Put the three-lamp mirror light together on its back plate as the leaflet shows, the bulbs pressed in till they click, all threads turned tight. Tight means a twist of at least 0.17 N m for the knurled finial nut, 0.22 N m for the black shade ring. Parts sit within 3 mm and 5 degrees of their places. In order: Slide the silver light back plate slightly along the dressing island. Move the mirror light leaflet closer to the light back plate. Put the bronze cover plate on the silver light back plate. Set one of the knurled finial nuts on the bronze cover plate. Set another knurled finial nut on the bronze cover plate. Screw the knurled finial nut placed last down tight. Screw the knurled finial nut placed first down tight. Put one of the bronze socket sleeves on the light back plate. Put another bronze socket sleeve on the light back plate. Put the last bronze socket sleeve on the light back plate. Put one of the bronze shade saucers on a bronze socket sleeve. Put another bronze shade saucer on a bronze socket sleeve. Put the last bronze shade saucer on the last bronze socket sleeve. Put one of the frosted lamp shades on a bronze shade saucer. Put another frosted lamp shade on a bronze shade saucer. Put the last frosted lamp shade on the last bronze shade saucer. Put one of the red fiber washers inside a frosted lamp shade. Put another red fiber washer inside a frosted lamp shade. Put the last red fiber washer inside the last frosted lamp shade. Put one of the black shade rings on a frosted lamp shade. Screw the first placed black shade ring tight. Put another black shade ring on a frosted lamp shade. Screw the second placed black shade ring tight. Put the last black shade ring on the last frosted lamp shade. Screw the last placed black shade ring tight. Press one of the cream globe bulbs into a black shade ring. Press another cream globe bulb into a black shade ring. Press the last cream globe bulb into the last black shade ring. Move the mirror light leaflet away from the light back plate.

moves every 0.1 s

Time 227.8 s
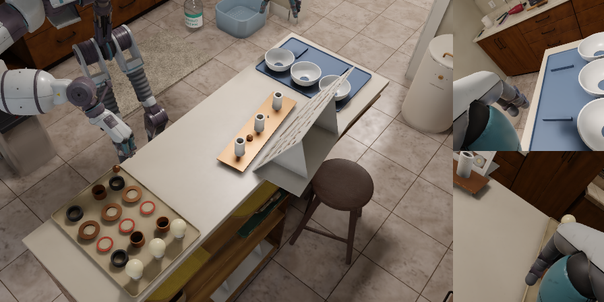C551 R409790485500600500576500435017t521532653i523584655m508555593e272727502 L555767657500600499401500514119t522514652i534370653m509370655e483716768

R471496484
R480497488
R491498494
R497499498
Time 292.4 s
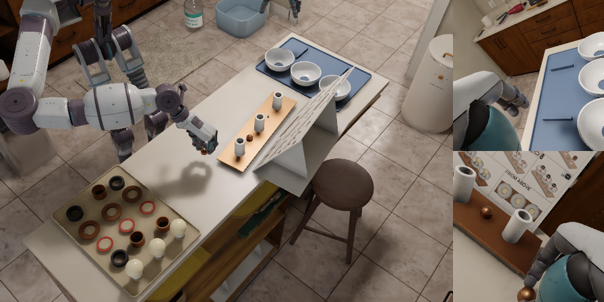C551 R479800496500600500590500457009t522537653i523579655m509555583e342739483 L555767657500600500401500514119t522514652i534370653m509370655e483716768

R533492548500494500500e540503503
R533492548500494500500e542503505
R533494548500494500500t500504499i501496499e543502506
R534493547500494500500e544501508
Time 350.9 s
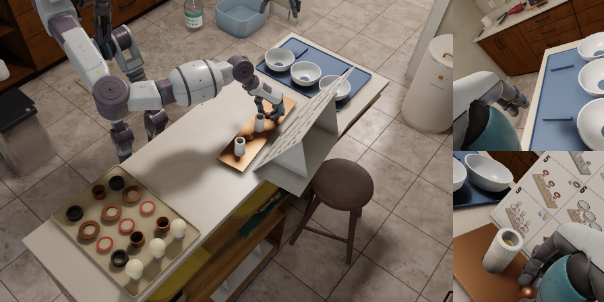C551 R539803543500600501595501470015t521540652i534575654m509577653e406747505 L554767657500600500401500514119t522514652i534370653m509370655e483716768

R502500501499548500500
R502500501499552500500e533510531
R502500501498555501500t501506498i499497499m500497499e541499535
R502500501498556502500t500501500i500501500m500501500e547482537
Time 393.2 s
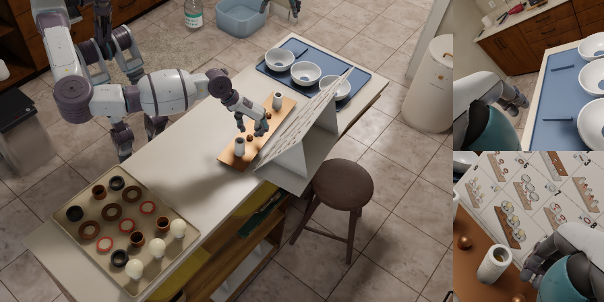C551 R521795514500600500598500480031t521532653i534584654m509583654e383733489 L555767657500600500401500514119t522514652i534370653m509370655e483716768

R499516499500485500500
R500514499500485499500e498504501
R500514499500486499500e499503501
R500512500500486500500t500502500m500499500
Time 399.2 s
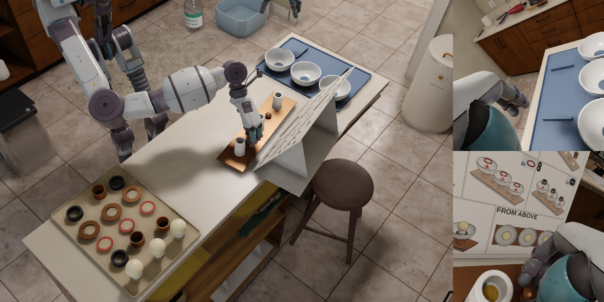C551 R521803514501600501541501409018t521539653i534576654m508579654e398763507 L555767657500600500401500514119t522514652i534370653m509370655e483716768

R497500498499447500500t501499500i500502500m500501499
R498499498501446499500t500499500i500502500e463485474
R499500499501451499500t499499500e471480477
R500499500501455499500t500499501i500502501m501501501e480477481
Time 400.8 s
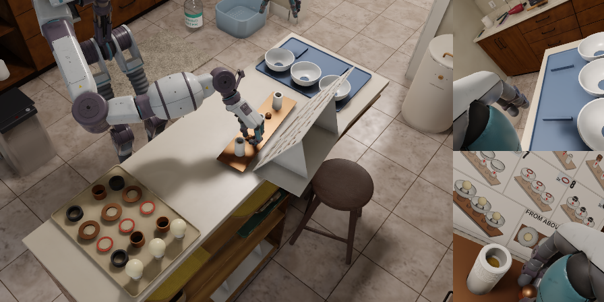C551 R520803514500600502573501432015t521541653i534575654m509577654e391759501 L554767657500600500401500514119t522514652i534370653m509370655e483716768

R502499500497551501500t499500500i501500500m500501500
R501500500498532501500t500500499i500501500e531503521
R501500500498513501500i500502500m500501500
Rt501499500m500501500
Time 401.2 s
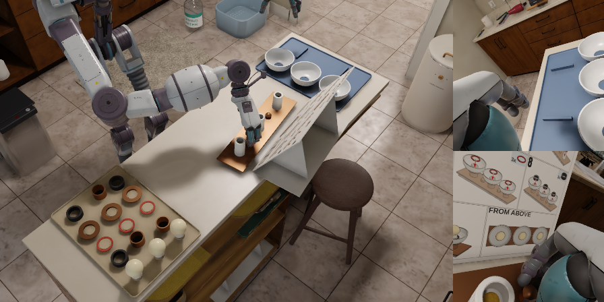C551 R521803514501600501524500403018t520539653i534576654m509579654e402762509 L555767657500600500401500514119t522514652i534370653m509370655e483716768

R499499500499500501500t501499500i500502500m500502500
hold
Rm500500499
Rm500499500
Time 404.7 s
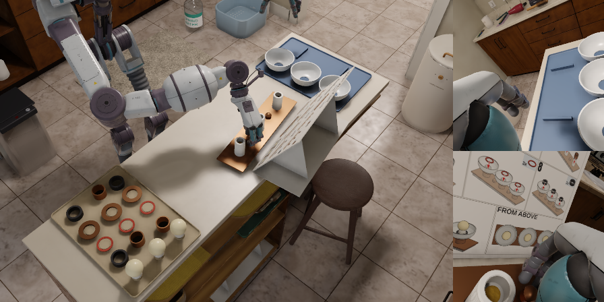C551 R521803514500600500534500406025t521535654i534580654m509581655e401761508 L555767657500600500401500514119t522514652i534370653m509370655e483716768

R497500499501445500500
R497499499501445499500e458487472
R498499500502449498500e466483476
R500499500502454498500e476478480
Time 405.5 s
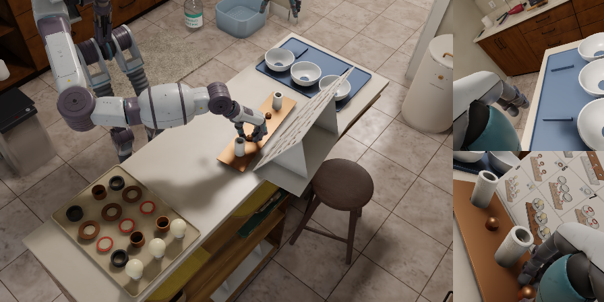C551 R520803513500600498599500515017t522539654i534576655m509577656e382747492 L555767657500600500401500514119t522514652i534370653m509370655e483716768

R501500500502501499500t501511496i499497498m500496497e499515504
R501500501501525500500t501512496i499496498m500495497e496518505
R500500501501536500500t501515496i499495499m500494498
R501499501500540500500i499495499m500494498
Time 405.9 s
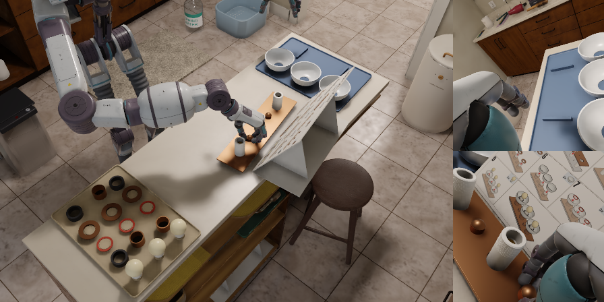C551 R520803513500600500599500489016t522540653i534576654m509577654e381752494 L554767657500600500401500514119t522514652i534370653m509370655e483716768

R501500501499543500500t501515495i499494498m500493497
R502500501499547501500m500492497e523511514
R502500501499552501500t501514496m500493497
R502500501498555501500t501506498i500498499m500497499e542510526
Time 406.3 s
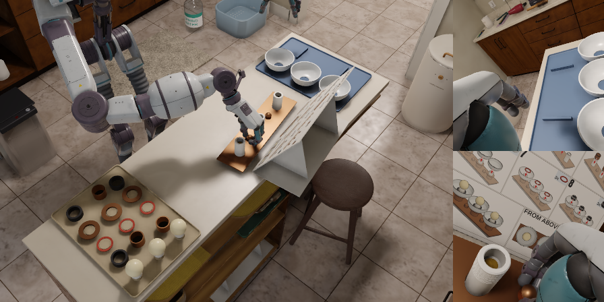C551 R520803513500600502572501431015t521540653i534575654m509576654e389757499 L554767657500600500401500514119t522514652i534370653m509370655e483716768

R502499501498555501500t500501500i500501500m500501500
R502499501498525501500t501500500
R501500501498483501500t501500500i500502501m500501500e489494490
R498500499499454500500t500499500m500500499
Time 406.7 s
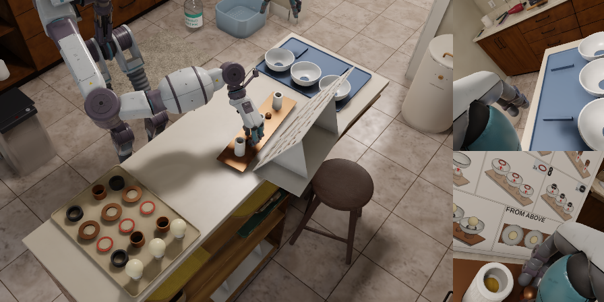C551 R521803514499600500554500416019t522538653i534577654m509579654e397759504 L555767657500600500401500514119t522514652i534370653m509370655e483716768

R497500499500445500500t500499500i500503500m500501500e459486472
R498499499501447499500t499498500m500502500e465484477
R500499500501452499500e474478480
R500499500502457499500t500502500i500499500m500499500e483476484
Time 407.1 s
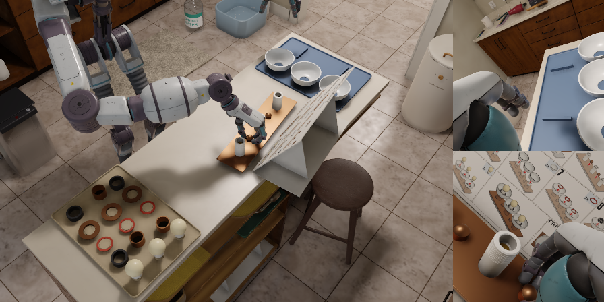C551 R520803514499600498594501465023t521537653i534579654m509580654e384752495 L554767657500600500401500514119t522514652i534370653m509370655e483716768

R500499499502460499500t500505500i500497500m500496500e491478488
R500498499502463499500
R500499499502469499500t500499500i500497501m500496501
R500500500502493499500t500505498i499500500m500498499e498515505
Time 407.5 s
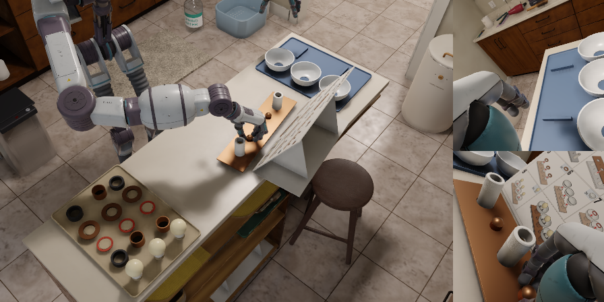C551 R520803513500600498599501517018t522538654i534577654m509577655e382746492 L554767657500600500401500514119t522514652i534370653m509370655e483716768

R501501501502520500500t500512497i499497499m499496498e495532510
R500501501501536500500t501518495i499495498m499495497
R501500501500542500500
R502499501499544500500i499494498m500493497
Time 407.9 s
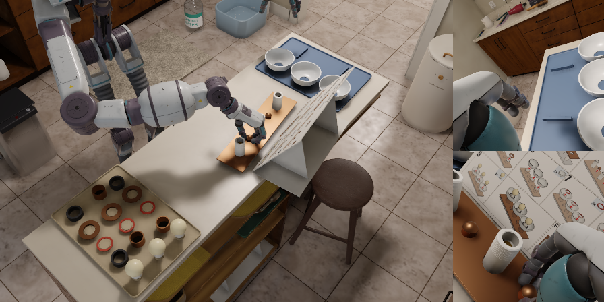C551 R520803513500600501597500478015t521541653i533576654m508577654e382755495 L554767657500600500401500514119t522514652i534370653m509370655e483716768

R502500501499548500500
R502500501499552501500
R502500500498555501500t501507498i500497499m500497499e541512528
R502500500498556501500t500501500i500501500m499500500
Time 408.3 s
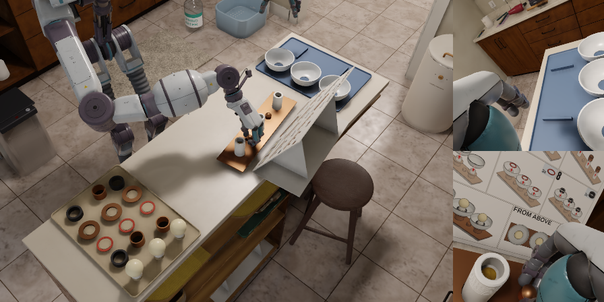C551 R520803514500600502559501419015t521540653i533576654m509577654e393762504 L554767657500600500401500514119t522514652i534370653m509370655e483716768

R502499500498529501500t500499500m500501500
R501500501498487501500i500502500m500501500e492494492
R499500499499456500500m500501500
R497500499500446500500t500499500i500502501m500501500e460486471
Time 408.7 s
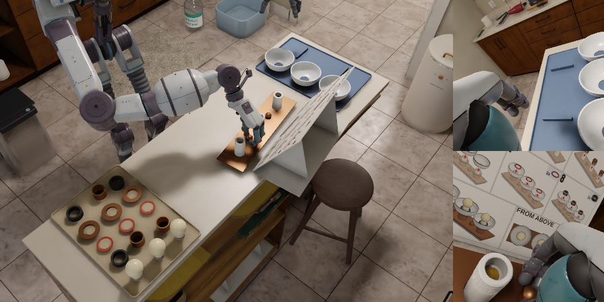C551 R521803514499600500561500420020t521538653i533578654m509579654e393761504 L555767657500600500401500514119t522514652i534370653m509370655e483716768

R497499499501447499500i500502500m500502499
R499499499501452499500i500501500m500501500e473479477
R500500500502456499500t500502500i500498500m501499500e482476482
R501498499502459499500t501503500i500497501m501497501e490475486
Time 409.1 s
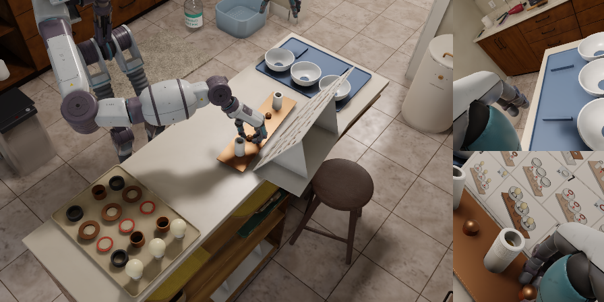C551 R520803514499600498598501478021t521538653i533579654m509580654e383753495 L555767657500600500401500514119t522514652i534370653m509370655e483716768

R500498499502462499500t501503500i500496500m500496500
R499500499502468499500t500501500i500499500m500501500
R500500500502493499500t500507498i500498499m500498499e499512504
R501500500502520500500t500513496i499496498m500495498
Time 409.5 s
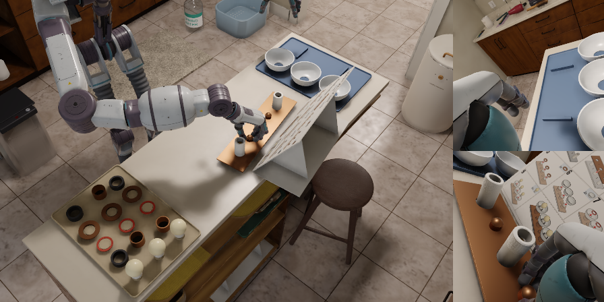C551 R520803513500600499599500516018t522539654i534576655m509579654e382750493 L555767657500600500401500514119t522514652i534370653m509370655e483716768

R501501501501536500500t501517494i499493497m499493497
R501500501500540500500t501516495i499494498
R502500501499542500500m500494498
R502500500499546500500
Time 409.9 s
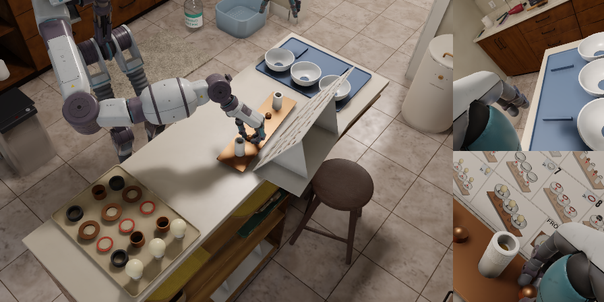C551 R520803514500600501593501464015t521541653i534575654m509577654e383755496 L554767657500600500401500514119t522514652i534370653m509370655e483716768

R502500500499551500500t502515496
R502500500499555501500t501508498i499497499m500497499e540512526
R502500500498557501500t500501500i499500500m499500500
R502499500498533501500t500499500i500501500
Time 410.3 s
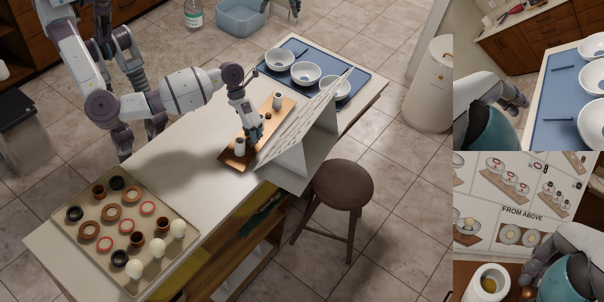C551 R521803514501600501537501407017t520540653i533575654m509578654e397761506 L555767657500600500401500514119t522514652i534370653m509370655e483716768

R501500500498491501500m500501500e495495495
R499500499499458501500t500499500i500501500m500501500
R497499499500446500500i500502500e460486472
R497500499501447499500t499500499m500501499
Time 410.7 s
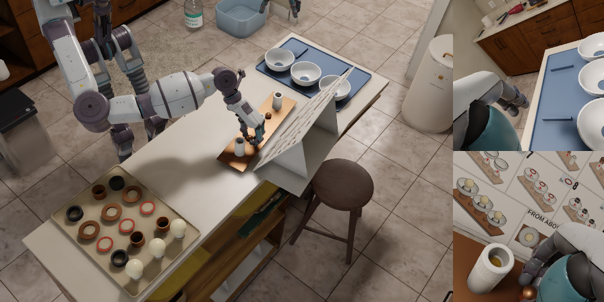C551 R520803514499600499580500440020t521538653i533577654m508580654e390758500 L554767657500600500401500514119t522514652i534370653m509370655e483716768

R499499499501452498500e471479478
R500500500502456499500t501500500i500502500m501500500
R500498499502460499500t501498501i500502501m500497501e489475486
R499500500502462499500i500502501m500497501
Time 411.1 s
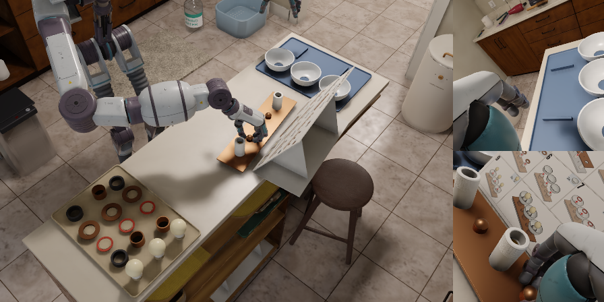C551 R520803514499600498600501497022t521537653i533580654m509579654e382750493 L555767657500600500401500514119t522514652i534370653m509370655e483716768

R500498498502466499500i500502500m500500501
R500500500502487500500t500506499i500498499m500499499e500510503
R501500500502515500500t501512497i500495499m500497498e497516504
R500502501501533500500t501518495i499492498m500493497
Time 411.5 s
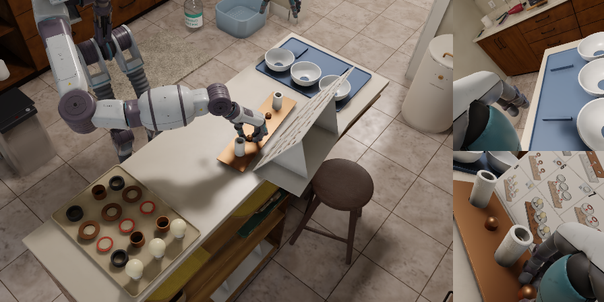C551 R520803513499600500600501503017t521540653i533577654m509578654e382751493 L555767657500600500401500514119t522514652i534370653m509370655e483716768

R501499501500539500500t502515496
R502499502500542500500
R502499502499545500500i499494499m499494498
R502500501499549500500e527512518
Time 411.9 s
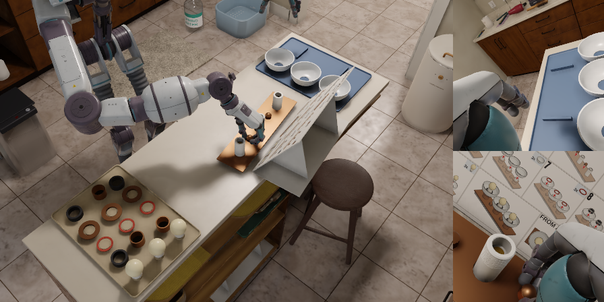C551 R520803513500600501584501446015t521541653i533576654m509577654e384756497 L554767657500600500401500514119t522514652i534370653m509370655e483716768

R503500501498554500500t501509498i500496499m500496499
R503499501498556501500t500502500i500499500m501500500e546510530
R502499501498544501500t500500499i500501500m501501500
R502500501498504501500t501500500i500502500m500501500
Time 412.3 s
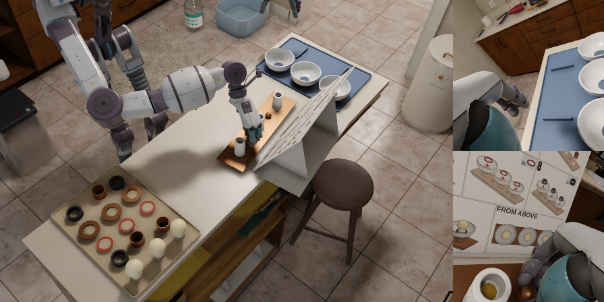C551 R521803514501600501534501406018t520539653i534577654m509578654e399760506 L555767657500600500401500514119t522514652i534370653m509370655e483716768

R500500500499466501500t501500500m500501500e475491481
R498500499500448500500t501499500i500502500
R497499499501446499500m500501499e461485474
R499500500501450498500i500499499e469479477
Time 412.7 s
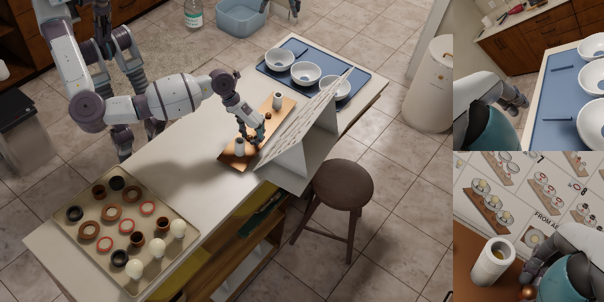C551 R520803514499600499587501451021t522538653i534579654m509580654e387756498 L554767657500600500401500514119t522514652i534370653m509370655e483716768

R500499499501454498500i500501500m500501500
R500500499502459499500t500503500i500498501m500497501e487477485
R500499499502462499500t500499500m500497501
R500498498502464499500i500496500m500496500
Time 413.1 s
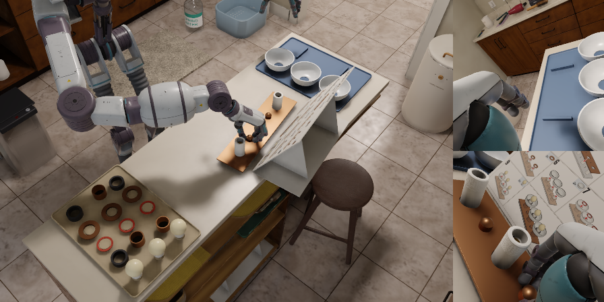C551 R520803514500600498600500506019t522537653i534577655m509578655e382747492 L555767657500600500401500514119t522514652i534370653m509370655e483716768

R500499500502480499500t500503499i500499499m500500499e501505503
R501500501502508500500t500510498i499497499m500497499e498524508
R500501501501529500500t501516496i499495498m500495498e497531511
R500501501500539500500
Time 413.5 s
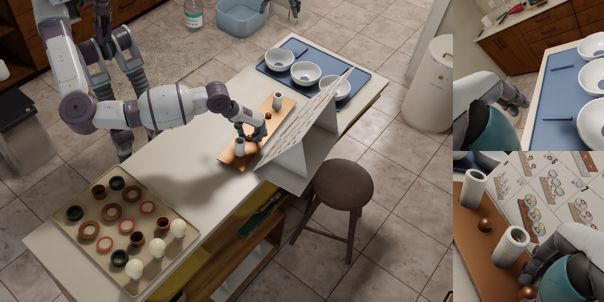C551 R520803513500600500600500493016t520540653i533576654m509577654e381754495 L554767657500600500401500514119t522514652i534370653m509370655e483716768

R501499501499543500500t503514496i499495498m499494497
R502500501499546500500i499494498
R502500501499550501500t503514496i499493498m499493497
R502500500499554501500t502510498i499495499m500495499e537512524
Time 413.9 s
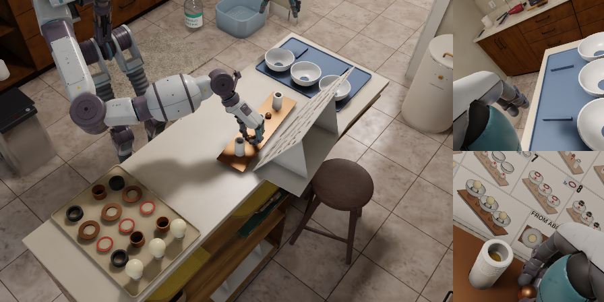C551 R520803514500600502574501432015t521541652i534575654m508577653e387760500 L554767657500600500401500514119t522514652i534370653m509370655e483716768

R503500500498556501500t500503499i500499500m500499500
R502500500498552501500t499500500i500501500m500501500e545507530
R501500501498533501500m500502500
Rt501500500i500502500m500501500
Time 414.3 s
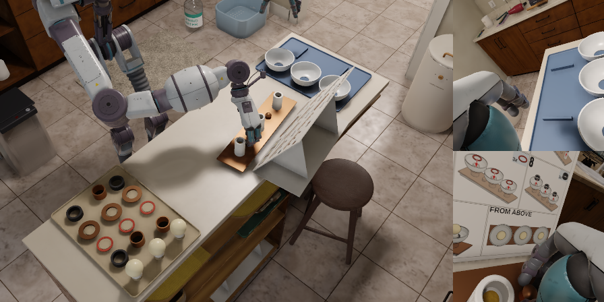C551 R521803514501600501524501403018t520539653i534576654m508579654e402764510 L555767657500600500401500514119t522514652i534370653m509370655e483716768

Rt501499500i500502500m500501500
hold
hold
Rt500500499
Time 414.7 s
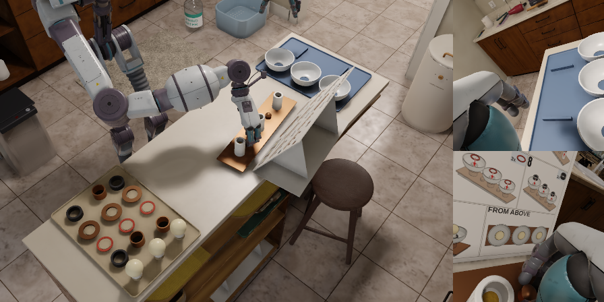C551 R521803514500600500524500403020t521538653i534578654m508579654e403764511 L554767657500600500401500514119t522514652i534370653m509370655e483716768

hold
hold
hold
hold
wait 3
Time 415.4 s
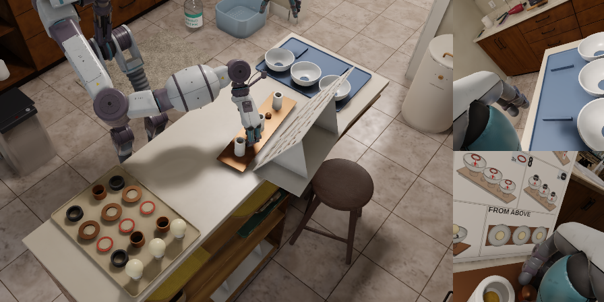C551 R521803514500600500524500403020t521538652i534578654m508579654e403764511 L555767657500600500401500514119t522514652i534370653m509370655e483716768

hold
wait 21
R500500500500478500500
R500500500500456500500e463492472
R498500499501445499500
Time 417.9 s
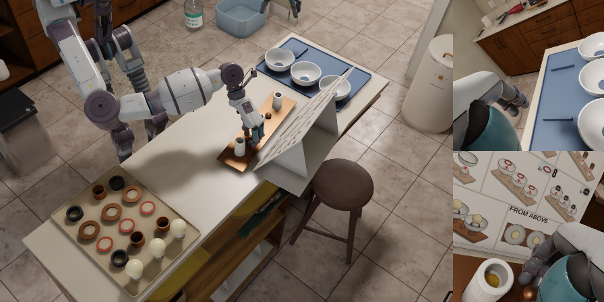C551 R521804514499600499559500419021t521537652i534578654m508580654e396762506 L555767657500600500401500514119t522514652i534370653m509370655e483716768

R497499499502445499500e458487472
R498499499502448499500t500501501e466481475
R500499499502452498500e476477479
R500500500502456498500t501500501i500499501m501498501e485475483
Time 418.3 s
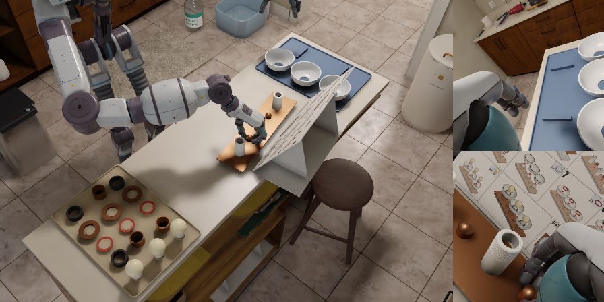C551 R520804514499600499598501478020t521538653i534578654m508579654e383755496 L554767657500600500401500514119t522514652i534370653m509370655e483716768

R500498499502460499500t500503501i500497501m501496501
R499499498502463499500t500499500m500499500
R500500499t500506498i499499499m500499498e500505502
R501500500502507499500t501512496i499497498m500496497e497514505
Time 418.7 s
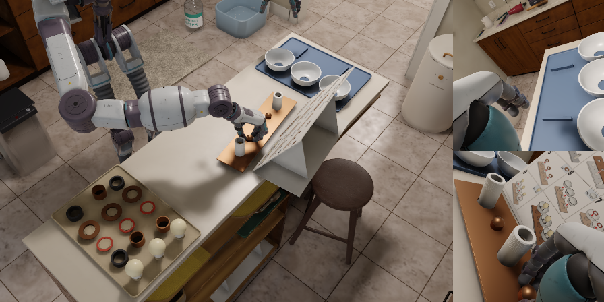C551 R520803513500600499598500518018t522538653i534576655m509578654e382750493 L555767657500600500401500514119t522514652i534370653m509370655e483716768

R501500501501529500500t501516495i499494497m500494497
R501499501500539500500t501513496i499495498m499495498
R501499501499542500500t502514496m499494498
R502499501499544500500
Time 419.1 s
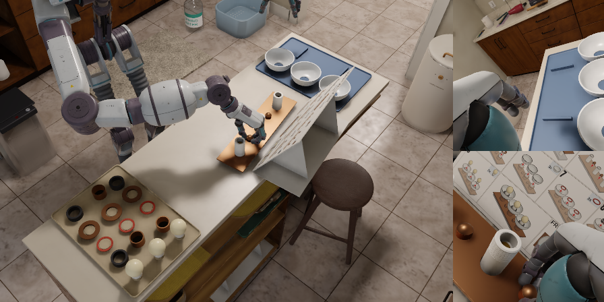C551 R520804513500600501593501463015t521541652i533576654m509577653e382756496 L554767657500600500401500514119t522514652i534370653m509370655e483716768

R502499501499548500500i499494498
R502499500499553500500t501510498i500496499m500496499e536512522
R502499500498556501500t500504499i500499500m500499500
R502499500498549501500t500500499i500501500m500501500
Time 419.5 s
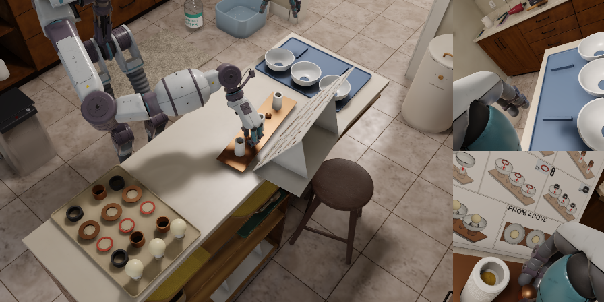C551 R521803514501600502544501410017t521540653i534576654m509577654e394762504 L554767657500600500401500514119t522514652i534370653m509370655e483716768

R502499501498512501500t500500499e514499508
R500500500498472501500t501500500i500501500m500501500
R498499498499450500500i500501500e462485471
R497499499500445500500
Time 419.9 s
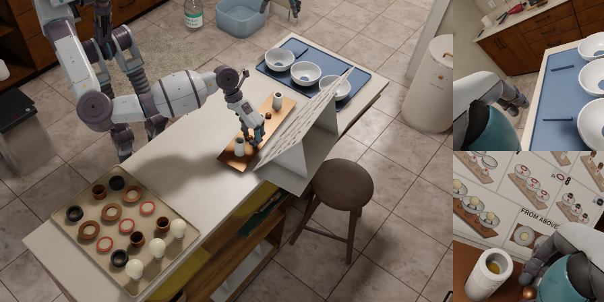C551 R521803514499600499573500432020t522538653i533577654m509579654e392760502 L554767657500600500401500514119t522514652i534370653m509370655e483716768

R498499499501448499500e468481476
R500500500502453499500t499501499e476478480
R501499499502458499500t499501501i500502501m500501501e485475484
R500499499502461499500t500504499i500500501m500499500e493479490
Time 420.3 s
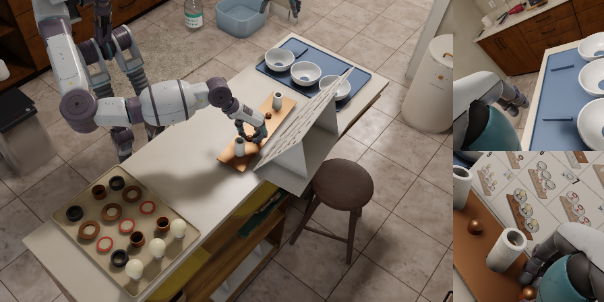C551 R520804514499600499599501484020t522538653i533578654m509579654e382751494 L555767657500600500401500514119t522514652i534370653m509370655e483716768

R499498498502463499500t501510498i500497500m500496499
R500499499502475499500t501516495i499493498m500493497e501502501
R501500500502502499500e498515504
R502499500501526500500t499514496i499495498m500493498e496516504
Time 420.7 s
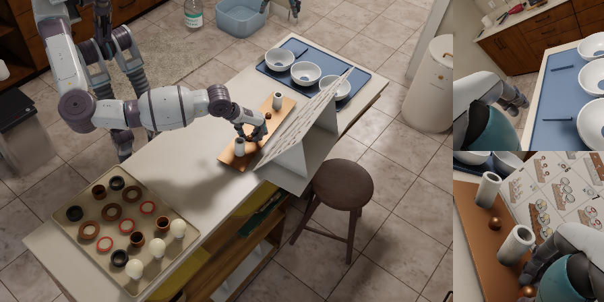C551 R520804513500600500599500514015t523541652i533576654m509578653e382750493 L554767657500600500401500514119t522514652i534370653m509370655e483716768

R501499500500538500500
R502499500499541500500
R502499500499543500500t500514496
R502500500499548500500e523511516
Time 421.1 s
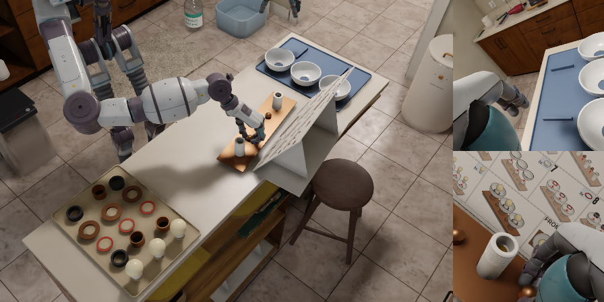C551 R520803514500600501588501452015t522541653i533575654m509578654e384756496 L554767657500600500401500514119t522514652i534370653m509370655e483716768

R502500500499553500500t500512496i500496499
R502499499498555501500t500505499i500499500m500497499e543510527
R502500499498553501500t500499500i500501500m500501500
R501499500498521501500
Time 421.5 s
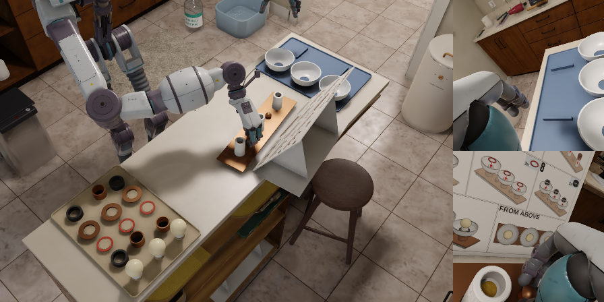C551 R521803514501600501534501406018t522539653i533576654m509579654e398761506 L555767657500600500401500514119t522514652i534370653m509370655e483716768

R500500500499479501500i500501500m500501500e485492488
R498500498499452500500t500499500i500502500m500500499
R497499499500445499500m500501500e460485472
R498500499501448499500i500501500e467484476
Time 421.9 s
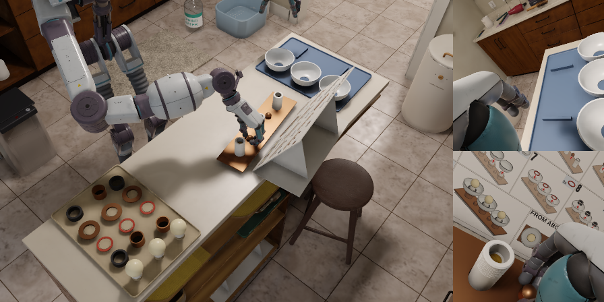C551 R520803514499600499583500445020t523538653i533578654m509580654e388757499 L554767657500600500401500514119t522514652i534370653m509370655e483716768

R500499499501453499500e476478480
R501499500502457499500t499501500i500502501m500498500e484476484
R500499499502461499500t499499500m500495500e492478488
R499499499502463499500
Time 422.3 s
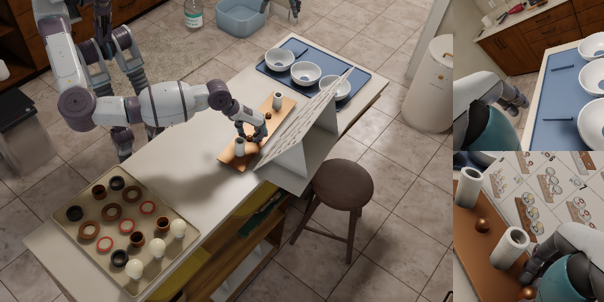C551 R520803514499600498600501501021t522538653i533580655m509578655e382748493 L555767657500600500401500514119t522514652i534370653m509370655e483716768

R500499499502471499500t499504499i500499499m500500499
R501500501502496499500t500510498i500495499m500497498e499518506
R501500502501522500500t501516496i499493498m500495497e496533511
R500500501500537500500m500495498
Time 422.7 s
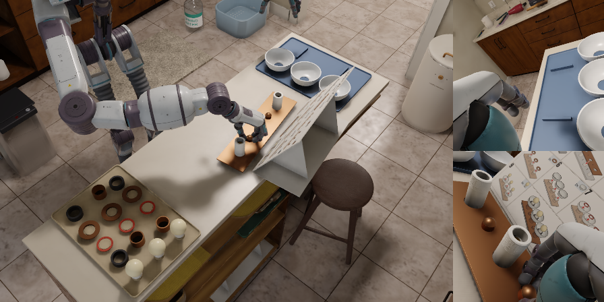C551 R520803513500600500600500498016t521540653i533577654m509577654e381753494 L554767657500600500401500514119t522514652i534370653m509370655e483716768

R501500501500542500500t502515496i499495499m500493498
R502500501499544500500
R503500501499548500500
R503500501499552500500t502513496
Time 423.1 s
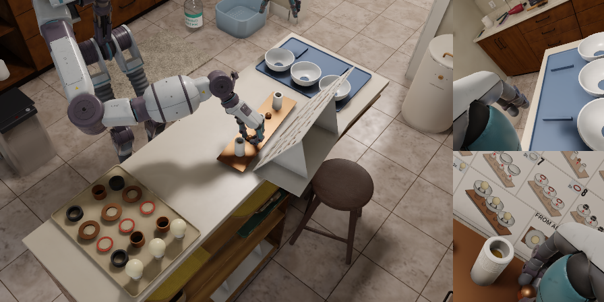C551 R520803513500600501579501438016t521540653i533576654m509577654e385760499 L554767657500600500401500514119t522514652i534370653m509370655e483716768

R503500501499556501500t501506498i500498499m500497499e542512529
R503500500498555501500t500501500i500501500m500501500
R502500501497525501500t500500499
R501500501498483501500t501501500i500502500m500501500e489494490
